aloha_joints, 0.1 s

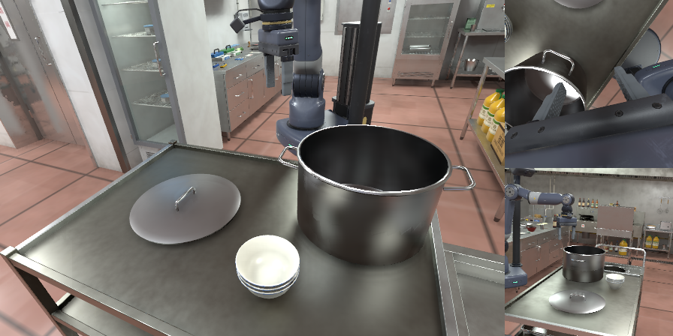R joints -50 23 66 1 91 50, 351 346 1189, 0 1 -100, 0 -100 -1, 78. Torso joints 530. Camera 634 944 1363, -28 -81 -51, -93 36 -6
[-0.866, 0.395, 1.146, 0.009, 1.591, 0.866, 0.71, 0.530]

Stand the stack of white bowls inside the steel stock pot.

[-0.850, 0.505, 1.085, 0.051, 1.502, 0.829, 0.45, 0.530]
